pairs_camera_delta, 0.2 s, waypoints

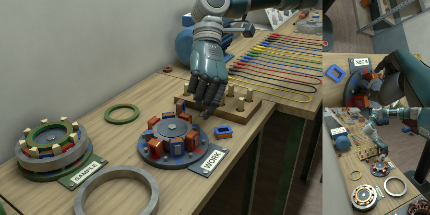R 91 0 624, -24 87 43, 17 47 -86, 24, tips 15 20 124, 15 75 125, 6 44 72, -10 40 66, -21 39 59. Base. Camera 418, -6 -86 -51

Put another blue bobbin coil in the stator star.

position x=+21 y=-5 z=+5 rotation rx=-0.9 ry=-3.5 rz=+7.7 grip=+2 thumb thumb_x=+0 thumb_y=-2 thumb_z=+0 index index_x=+0 index_y=+1 index_z=+0 middle middle_x=+0 middle_y=+0 middle_z=+2 ring ring_x=+0 ring_y=+0 ring_z=+0 little little_x=+0 little_y=+0 little_z=+0 | base forward=+0 left=+0 turn_left=+0.0
